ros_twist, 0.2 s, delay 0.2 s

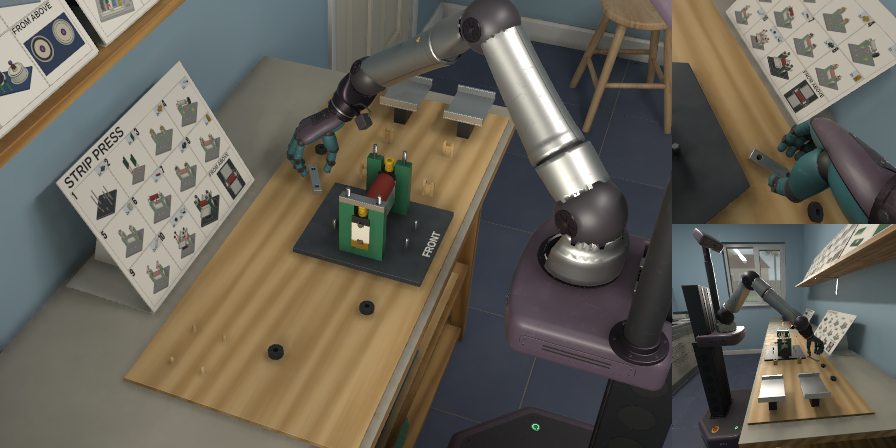R 634 -202 49, 0 0 -100, 86 50 0, 34, tips 15 22 125, 21 71 125, 4 72 125, -13 72 121, -27 74 109. Base. Camera 15 1202 1237, 28 -70 -66, -93 -38 0

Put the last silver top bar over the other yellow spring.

twist: {linear: {x: 0.001, y: -0.001, z: -0.066}, angular: {x: 0.00, y: 0.00, z: 0.00}}
gripper: {position: 0.034}
thumb: {thumb_x: 0.000, thumb_y: 0.000, thumb_z: 0.000}
index: {index_x: 0.000, index_y: 0.000, index_z: 0.000}
middle: {middle_x: 0.000, middle_y: 0.000, middle_z: 0.000}
ring: {ring_x: 0.000, ring_y: 0.000, ring_z: 0.000}
little: {little_x: 0.000, little_y: 0.000, little_z: 0.000}
cmd_vel: {linear: {x: 0.000, y: 0.000}, angular: {z: 0.00}}
